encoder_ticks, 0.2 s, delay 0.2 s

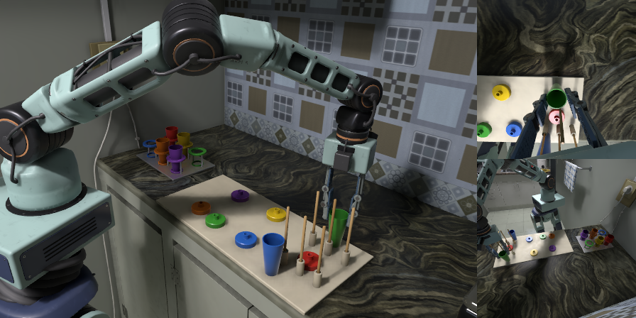R joints 77 57 39 68 -34 67 -33, 373 -519 98, 0 1 -100, -8 -100 -1, 43. Torso joints 391. Base. Camera -378 -642 560, 81 41 -42, 46 -89 2
2923,2692,2490,2821,1656,2810,1669,43,391,0,0,2048

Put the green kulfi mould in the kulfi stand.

2927,2663,2514,2850,1652,2821,1696,40,391,0,0,2048
